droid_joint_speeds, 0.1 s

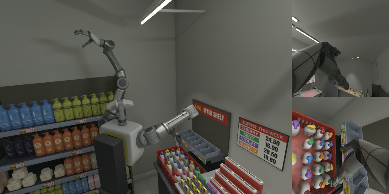R joints 99 54 -115 106 -119 60 -112, 587 -248 970, -12 -42 -90, 97 13 -19, 104, tips 9 -10 133, 26 112 135, 6 113 135, -11 43 72. L joints 151 15 62 59 143 -56 70, 60 357 2043, -63 76 -17, 57 29 -77, 104, tips 9 10 133, 25 -112 135, 6 -113 135, -11 -113 131. Torso joints 800. Base. Camera -729 -760 1855, 81 54 -25, 54 -84 -7

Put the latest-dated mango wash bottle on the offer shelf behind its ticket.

[-0.16, 0.14, 0.02, 0.11, -0.22, 0.06, 0.53, 0.06, 0.005, 0.044, 0.005, 0.000, -0.035, 0.005, 0.000, -0.034, 0.000, 0.000, 0.000, 0.000, 0.00, -0.01, 0.00, 0.00, 0.00, 0.00, -0.01, 0.00, 0.000, 0.000, 0.000, 0.000, 0.000, 0.000, 0.000, 0.000, 0.000, 0.000, 0.000, 0.000, 0.000, 0.000, 0.000, 0.00]
